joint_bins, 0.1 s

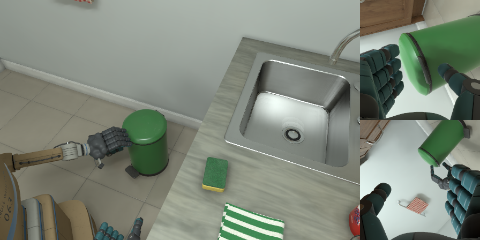R joints -13 22 118 94 -53 149, 416 -128 513, 51 82 -24, -72 26 -64, 118, tips 0 -74 181, 43 70 184, 14 70 184, -14 70 184, -43 70 184. L joints -11 11 102 -23 -13 26, 511 360 376, 91 14 -40, -42 13 -90, 73, tips 0 50 181, 43 -49 183, 14 -49 183, -14 -49 183, -43 -49 183. Torso joints 174. Camera 477 -531 1550, 24 60 -76, 93 -38 0

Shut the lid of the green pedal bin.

128 128 128 128 128 128 194 128 128 128 128 128 128 128 128 128 128 128 128 128 128 128 120 123 135 126 129 126 146 128 128 128 128 128 128 128 128 128 128 128 128 128 128 128 128
